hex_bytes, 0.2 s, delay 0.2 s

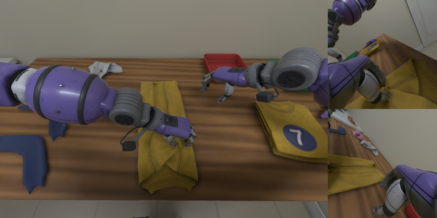R 171 328 327, -14 98 15, -66 -21 72, 49, tips 15 15 124, 21 79 126, 4 79 125, -12 80 122. L 55 401 173, 20 98 0, -98 20 -1, 25, tips 15 -27 124, 21 -67 125, 4 -67 125, -13 -67 121. Base. Head 0 52. Camera 434, 0 78 62, 100 0 0

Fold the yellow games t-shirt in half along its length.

8008008008008008007B18008008008008008008008008008008008007FF782813828800802B3B800800800800800800800800800800800800800800800800800
